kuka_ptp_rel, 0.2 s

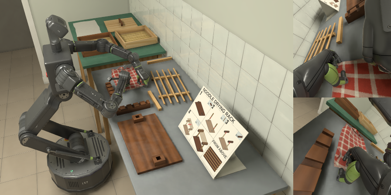R joints 50 39 -58 110 76 -66 -21, 411 -56 -5, 0 4 -100, 19 98 4, 15, tips 17 26 105, 18 67 105, 7 44 71, -10 40 63, -21 40 56. L joints 78 13 -88 68 87 -50 -13, 559 -54 -5, -1 3 -100, -42 91 3, 14, tips 17 -26 105, 18 -67 106, 6 -43 71, -10 -40 62, -21 -39 56. Torso joints 329. Base. Camera 61 -1750 1166, 24 77 -59, 95 -32 -3

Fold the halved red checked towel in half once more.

R: PTP_REL {A1 0.17, A2 -0.51, A3 -0.14, A4 -0.28, A5 -0.25, A6 -0.08, A7 0.23}
R: GRIP(8.4)
R: SET_thumb({thumb_x 0.4, thumb_y 3.1, thumb_z 0.2})
R: SET_index({index_x 0.4, index_y -3.3, index_z -0.9})
R: SET_middle({middle_x 0.0, middle_y 0.0, middle_z -1.2})
R: SET_ring({ring_x 0.0, ring_y -0.1, ring_z -1.0})
R: SET_little({little_x -0.4, little_y -0.2, little_z -1.8})
L: PTP_REL {A1 -0.11, A2 0.61, A3 0.03, A4 0.62, A5 -0.09, A6 0.04, A7 0.01}
L: GRIP(7.7)
L: SET_thumb({thumb_x -0.3, thumb_y -2.9, thumb_z -1.0})
L: SET_index({index_x -0.2, index_y 2.7, index_z -0.7})
L: SET_middle({middle_x 0.0, middle_y 0.0, middle_z -1.0})
L: SET_ring({ring_x 0.0, ring_y 0.1, ring_z -1.0})
L: SET_little({little_x -0.5, little_y 0.1, little_z -0.9})
